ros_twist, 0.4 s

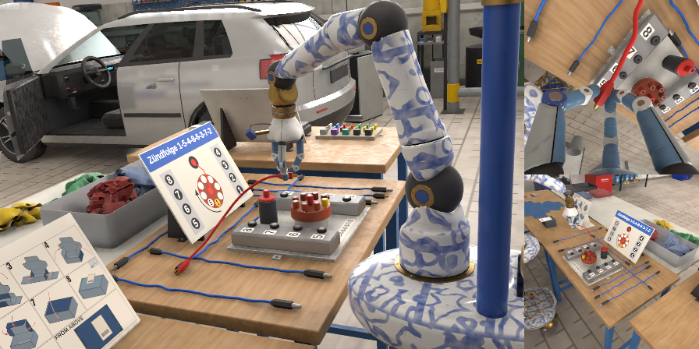R 450 -177 1064, 4 -5 -100, 17 -98 5, 9, tips 0 -28 145, 5 0 146, -5 0 147. Base. Camera -95 1100 1496, 42 -86 -30, -91 -41 -9

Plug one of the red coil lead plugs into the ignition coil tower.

twist: {linear: {x: 0.153, y: -0.135, z: -0.028}, angular: {x: 0.25, y: -0.92, z: 0.35}}
gripper: {position: 0.029}
thumb: {thumb_x: 0.000, thumb_y: 0.000, thumb_z: 0.000}
index: {index_x: 0.000, index_y: 0.000, index_z: 0.000}
middle: {middle_x: 0.000, middle_y: 0.000, middle_z: 0.000}
cmd_vel: {linear: {x: 0.000, y: 0.000}, angular: {z: 0.000}}
